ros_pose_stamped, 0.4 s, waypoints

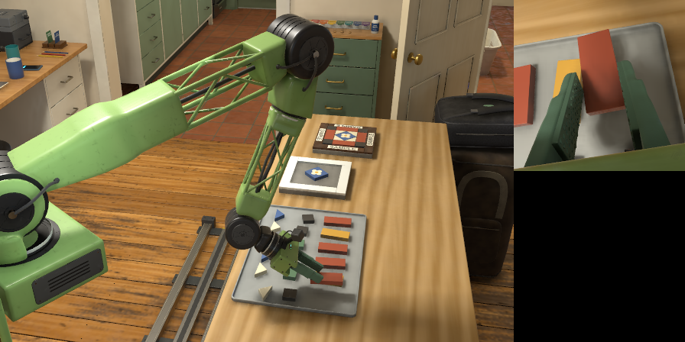R 682 -289 884, 52 -64 -56, -78 -63 0, 33. Base. Camera -309 -1047 1886, 62 61 -49, 70 -71 -1
pose: {position: {x: 0.6820, y: -0.2887, z: 0.8842}, orientation: {x: 0.798, y: -0.380, z: 0.423, w: 0.201}}
gripper: {position: 0.0335}
base: {forward: 0.0000, left: 0.0000, turn_left: 0.000}

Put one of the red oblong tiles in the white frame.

pose: {position: {x: 0.7875, y: -0.1897, z: 0.9082}, orientation: {x: 0.791, y: -0.393, z: 0.419, w: 0.211}}
gripper: {position: 0.0292}
base: {forward: 0.0001, left: 0.0000, turn_left: 0.000}
